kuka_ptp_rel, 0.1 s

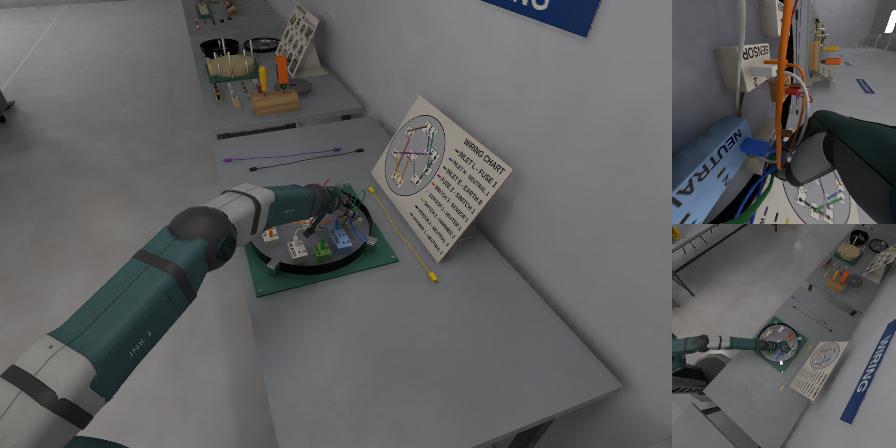R joints 25 74 46 3 -59, 811 -381 70, 23 -68 -69, 95 31 2, 1, tips 15 35 124, 16 57 125, 7 46 62. Torso joints 625. Base. Camera -69 -353 766, 76 2 -65, 2 -100 0

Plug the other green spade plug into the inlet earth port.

GRIP(0.0)
SET_thumb({thumb_x 0.9, thumb_y 2.2, thumb_z -1.1})
SET_index({index_x 1.0, index_y -1.2, index_z -1.1})
